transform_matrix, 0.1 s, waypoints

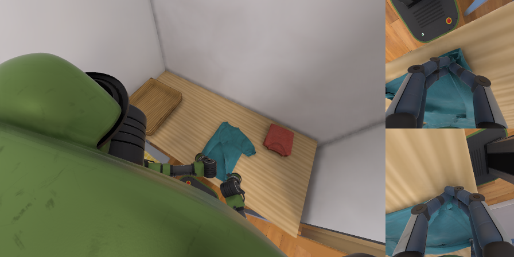R 271 -112 21, 0 4 -100, -96 28 1, 0, tips 0 -5 145, 12 -1 144, -12 6 148. L 266 92 26, 1 0 -100, 48 88 0, 0, tips 0 7 144, 12 -8 145, -12 -8 145. Base. Camera 84 34 924, 38 25 -89, 55 -84 0
right matrix: -0.284 -0.959 0.002 0.271 -0.958 0.284 0.037 -0.112 -0.036 0.008 -0.999 0.021; gripper: 0.000; thumb: 0.000 -0.005 0.145; index: 0.012 -0.001 0.144; middle: -0.012 0.006 0.148
left matrix: -0.878 0.479 0.007 0.266 0.479 0.878 -0.002 0.092 -0.007 0.001 -1.000 0.026; gripper: 0.000; thumb: 0.000 0.007 0.144; index: 0.012 -0.008 0.145; middle: -0.012 -0.008 0.145
base: 0.000 0.000 0.000

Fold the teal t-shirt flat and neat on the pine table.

right matrix: -0.284 -0.959 0.003 0.271 -0.958 0.284 0.037 -0.112 -0.036 0.008 -0.999 0.021; gripper: 0.001; thumb: 0.000 0.018 0.132; index: 0.012 -0.013 0.138; middle: -0.012 -0.016 0.137
left matrix: -0.877 0.479 0.028 0.264 0.479 0.878 -0.020 0.088 -0.034 -0.004 -0.999 0.027; gripper: 0.038; thumb: 0.000 0.028 0.145; index: 0.012 -0.027 0.146; middle: -0.012 -0.028 0.146
base: -0.001 0.001 0.000
